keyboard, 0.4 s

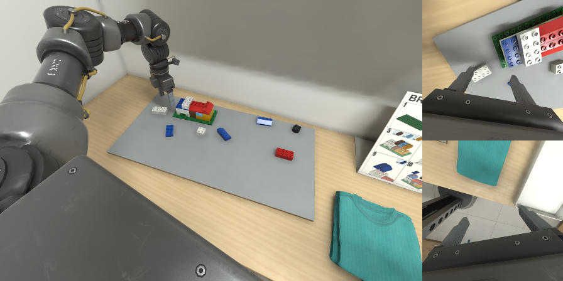R 486 323 -70, 0 100 0, 100 0 10, 110. L -195 510 652, 0 100 0, 63 0 -78, 79. Base. Head 32 51. Camera 607, 0 78 63, 100 0 0

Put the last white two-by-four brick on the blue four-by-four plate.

L> a27 f11 w2 q17
